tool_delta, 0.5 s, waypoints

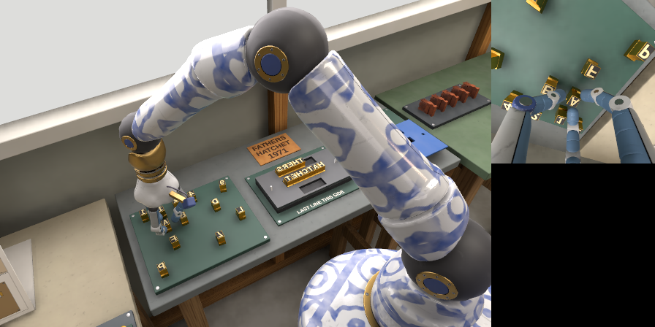R -223 636 483, -5 100 -3, -89 -5 -44, 26, tips 0 -21 147, 18 11 146, -18 10 146. Base. Camera 665, -4 69 72, 100 6 0

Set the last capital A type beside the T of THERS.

R500500503500500500491t500505500i496497501m504498501 B500500500
